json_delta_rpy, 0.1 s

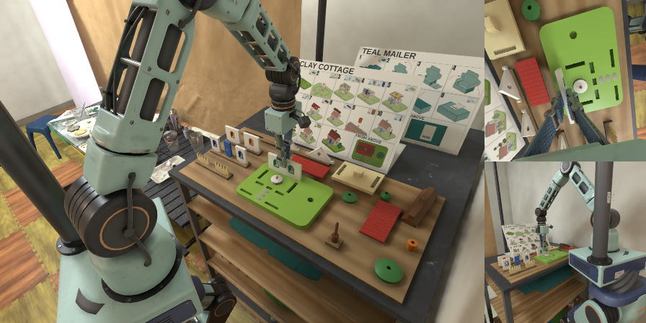R 478 192 83, 0 0 -100, -93 -37 0, 8. Base. Camera 113 -364 598, 30 74 -61, 89 -45 -11

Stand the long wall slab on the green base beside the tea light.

{"arm": {"position": {"x": 0.2, "y": -0.1, "z": -0.5}, "rotation": {"roll": 0.2, "pitch": 0.0, "yaw": 0.0}, "grip": 0.14}}
